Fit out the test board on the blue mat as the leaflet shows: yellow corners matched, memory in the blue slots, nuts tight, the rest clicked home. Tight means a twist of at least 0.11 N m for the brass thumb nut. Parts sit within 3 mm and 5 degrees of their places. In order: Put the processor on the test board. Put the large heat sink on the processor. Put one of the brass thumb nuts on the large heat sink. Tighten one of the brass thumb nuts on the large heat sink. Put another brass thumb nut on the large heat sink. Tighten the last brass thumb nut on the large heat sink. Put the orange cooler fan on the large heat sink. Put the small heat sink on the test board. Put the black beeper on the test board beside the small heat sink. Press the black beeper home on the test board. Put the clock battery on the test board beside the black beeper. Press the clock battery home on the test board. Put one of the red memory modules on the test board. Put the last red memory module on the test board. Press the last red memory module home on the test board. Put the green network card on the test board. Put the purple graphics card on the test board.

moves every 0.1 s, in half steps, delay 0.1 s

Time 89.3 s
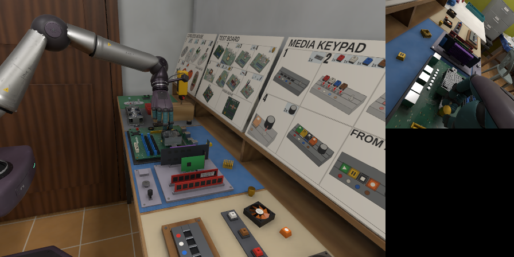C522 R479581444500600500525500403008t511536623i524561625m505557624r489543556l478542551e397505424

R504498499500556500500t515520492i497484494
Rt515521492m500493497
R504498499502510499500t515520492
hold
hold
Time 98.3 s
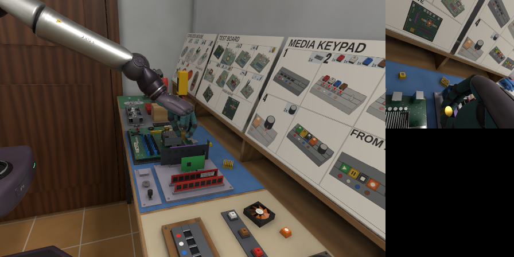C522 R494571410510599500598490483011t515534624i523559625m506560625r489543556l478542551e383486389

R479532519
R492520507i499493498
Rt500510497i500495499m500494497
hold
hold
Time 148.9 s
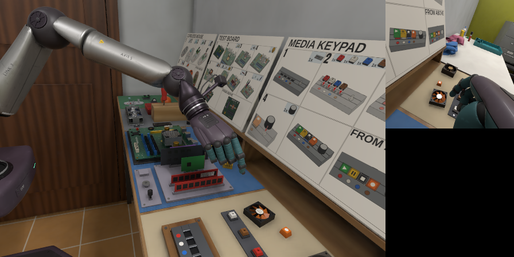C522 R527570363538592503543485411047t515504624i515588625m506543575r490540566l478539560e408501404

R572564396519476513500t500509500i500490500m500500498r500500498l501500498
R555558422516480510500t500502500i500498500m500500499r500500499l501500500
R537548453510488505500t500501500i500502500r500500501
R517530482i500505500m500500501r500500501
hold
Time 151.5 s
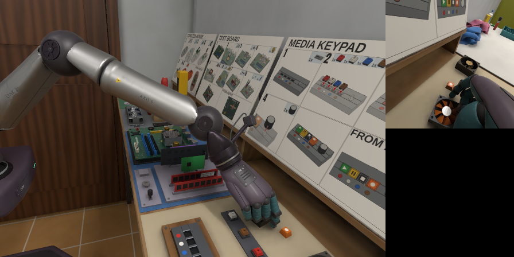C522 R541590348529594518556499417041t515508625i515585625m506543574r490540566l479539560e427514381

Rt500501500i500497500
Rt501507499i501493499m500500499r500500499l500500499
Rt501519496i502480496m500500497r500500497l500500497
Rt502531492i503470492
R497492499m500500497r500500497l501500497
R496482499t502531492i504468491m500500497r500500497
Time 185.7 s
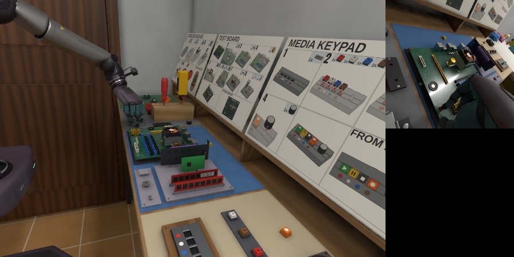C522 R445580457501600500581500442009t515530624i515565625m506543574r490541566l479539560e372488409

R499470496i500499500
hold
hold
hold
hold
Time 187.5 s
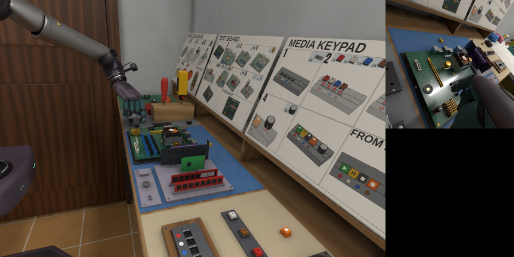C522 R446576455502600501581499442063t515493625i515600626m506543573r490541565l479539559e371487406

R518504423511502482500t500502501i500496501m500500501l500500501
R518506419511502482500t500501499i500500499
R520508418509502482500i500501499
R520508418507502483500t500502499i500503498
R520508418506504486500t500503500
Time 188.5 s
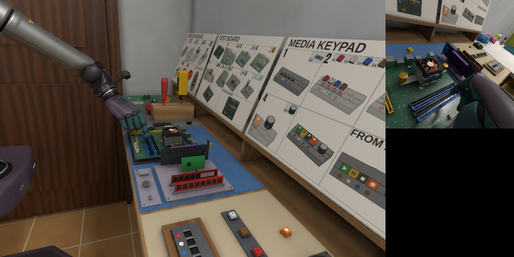C522 R456579422523597510578488439050t515504624i515595626m506544574r490540566l479539559e364482387

R523508419495504497500t500505497i500493498
R523508419t500513498i500489501m500500497r500500498l500500498
R521508420495502497500t500502495i500497494m500500499r500499500l501500500
R523508421496502499500t500498495i500498492r500500501l500500501
R523508421t500497494i500501492m500500501l500500501
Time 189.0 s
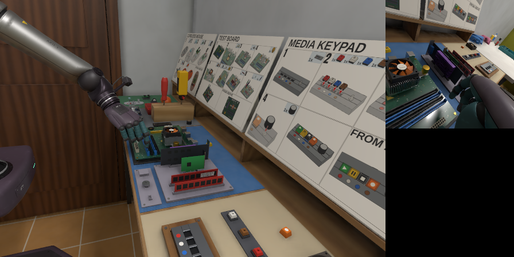C522 R461581406524597507577485438037t515511618i515583619m506544573r490540566l479539559e364482384

R523508419499504503500t500503491i500498492m500500501
R523508419499502504500t501505491i500496492
R523508419500502506500t500506493i500496492
R525508419502502508500t500504497i500496496
R525506421503502510500t500504499i501496499m500500499r500500499l500500499
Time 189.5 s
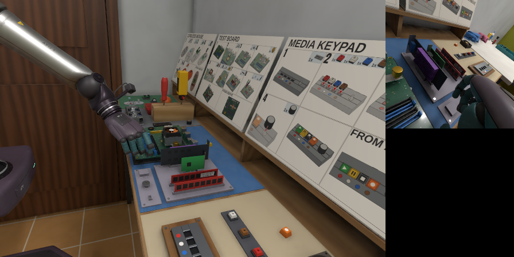C522 R466583391521598506576487437030t516516607i516579608m506543574r490540566l479539560e365482384

R525506419506502511500t501510498i502489497m500500497r500500497l500500498
R525506421504502511500t501505500i501495500m500500501r499500500l501500500
R525508419506502513500i500497500m500500501r500500501l500500501
R526508423506502513500l500500501
R519516440
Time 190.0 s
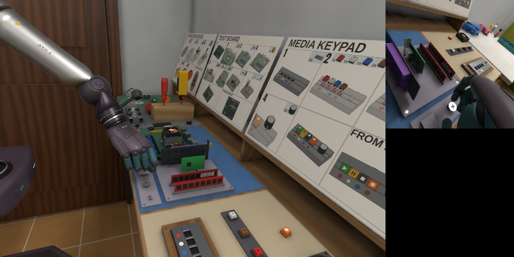C522 R471585374512599510576497435019t517523607i517571607m506543574r490540566l478539559e371483386

R513520460502500506500t500499499i500499500
R507518481t500503499i501496499m500500499r500500499l501500499
Rt500502499i500499500m501500500r499500500l501500500
Rt500504499i500497499m500500498r500500498l500500499
Rt500499501i499502501m500500501r500500501l500500501
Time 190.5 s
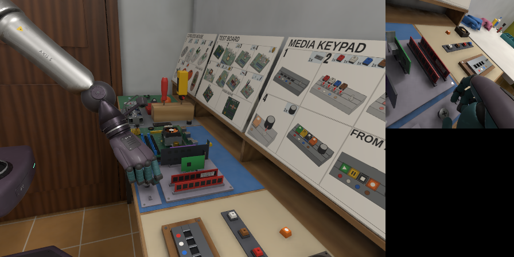C522 R473588369509599510576500435016t517525606i517568607m507543574r490540565l479539559e376483387

Ri500502501r500500501
Rt500498501
R498504501
R496510501
R497518503501500502500
R497522503
R499520503
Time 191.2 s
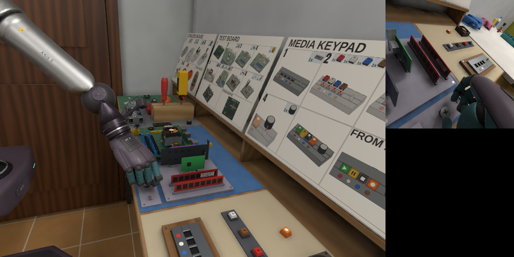C522 R473589369509599510576500435018t517524607i517570608m506543574r490540566l479539560e376484387

R498514501
hold
R499502498
hold
Rt500505500i500495500
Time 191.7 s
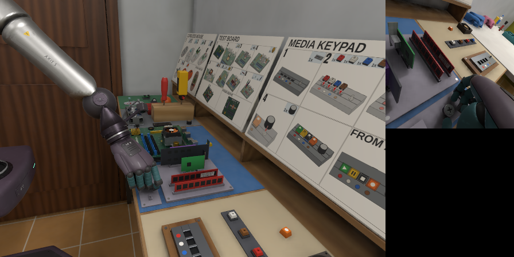C522 R473592369509599511576500435018t517524607i517570608m506543574r490540566l479539560e379484389

hold
Rt501504500i501495500
Ri501495500
Rt500501500i500495500
Rt500502500i500495500
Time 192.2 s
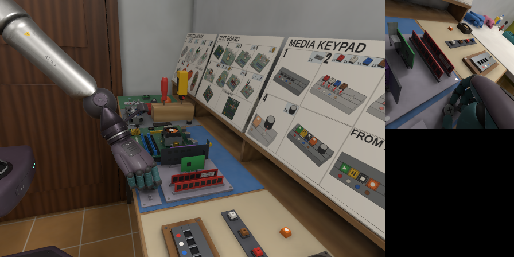C522 R473592369509599511576500435010t518529607i518564608m506543574r490540566l479539560e379484389

Rt500503500i500495500
Rt500502500i500499500
Rt500501498i500498498m500500499r500500499l500500499
Rt500503498i501496498m500500497r500500497l500500497
R497498499i501496498l501500497
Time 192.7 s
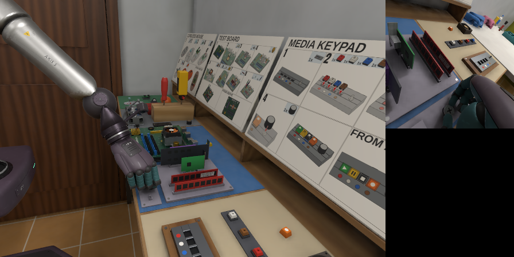C522 R473592369509599511576500435007t517530606i518560608m506543574r490540566l479539559e379484389

R497490499t501504498i501495498m500500497r500500497
R497480499m500500497r500500497l501501497
R497470497t500503498m500500497
R497466497m500500497r500500497l500500498
R497476497t499502498m500500497r500501497l500500498
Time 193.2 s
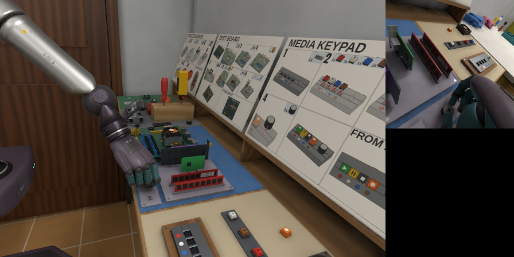C522 R473590369509599511576500435006t518531607i518561608m506544569r490540561l479540555e377484388

R497486499t499501499i500496499r500501498l500501499
Rr500501500
Ri501496498m500500501l500500501
hold
hold
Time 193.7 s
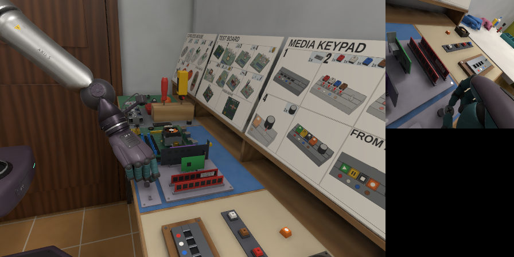C522 R473586369509599511576500435006t517531607i518560609m506544566r490541559l479541554e374483386

R498492507
R496484522499496498500
R492472555499490496500
R488464588498484494500
R486460614498480494500
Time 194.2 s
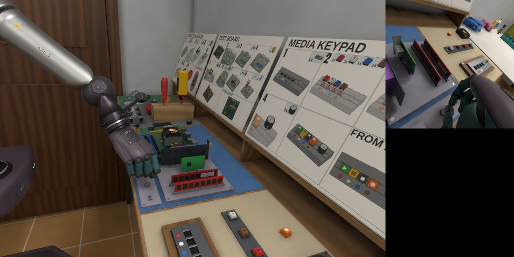C522 R472584374509599510578499437006t517531607i518560608m506544567r490541560l478540554e370482385

R483460627498478494500
R483466633498478494500
R484474635499478496500
R484484637499478498500
R484492637500478500500
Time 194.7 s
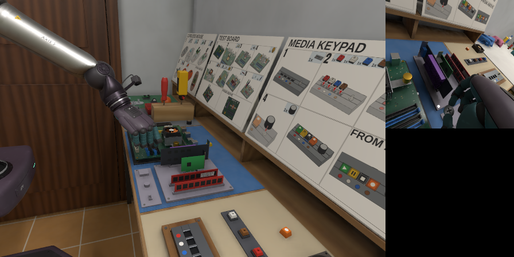C522 R469577398512599510586495449006t517531607i518560608m506544567r490541560l478540554e365482383

R484498637502476499500
R483502638502476499500t500502498
R484508637503476501500t500503498
R484516637501476504500i500496498m500501499r500501499l500501499
R486524636501476504500i500495498m500501498
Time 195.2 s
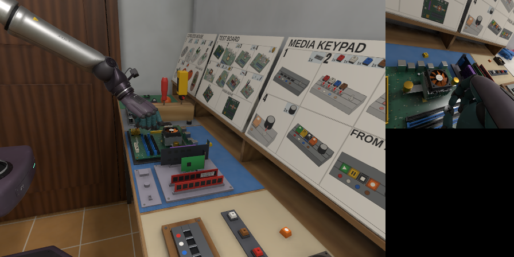C522 R466577426510599512593495463006t518531607i518561608m506544567r490541560l478540554e368483389

R485530633502476506500i501495498r500501498
R486532622502478506500l501500499
R488534602502482506500m500500499
R491534570501488504500
R495532537
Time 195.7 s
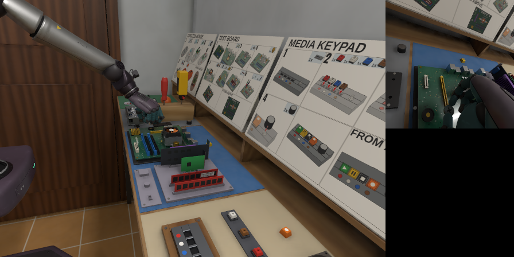C522 R463583453504599513598499479007t518531607i518561608m506545565r490542558l479541553e375486401

R497522511
hold
hold
hold
R497502499500498500500
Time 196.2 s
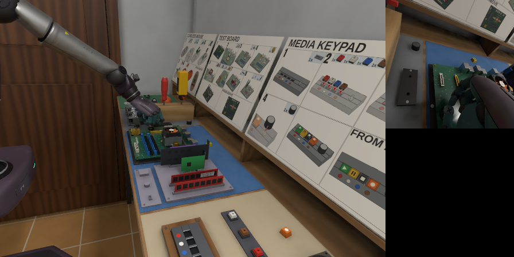C522 R462587458503599514598500481007t518531607i518561608m506545565r490542558l479541552e377488405

R496506499
R496510499
R497510497
R499510496
R499508498
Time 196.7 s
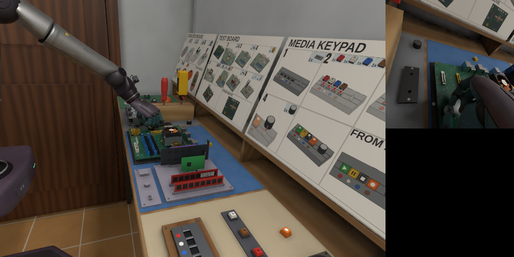C522 R462589458503599514598500482007t518531607i518561608m506545565r490542558l479541552e377488405

R499506498
hold
hold
Ri500496498
Rt500501499i500499499
Rt500499500i500501500
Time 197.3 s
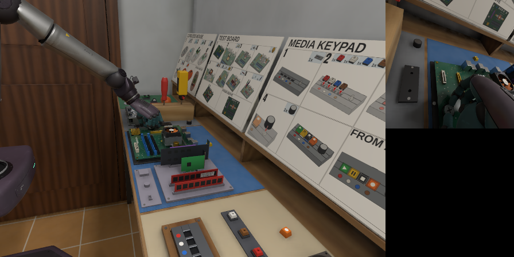C522 R462590458503599514598500482007t517531607i518561608m506545565r490542558l479541552e378488406

Rt500496501i500503500
Rt500494501i500505501
Ri500505501
Rt500496500
Rt500500499i500502500m500499503r500500502l500499502
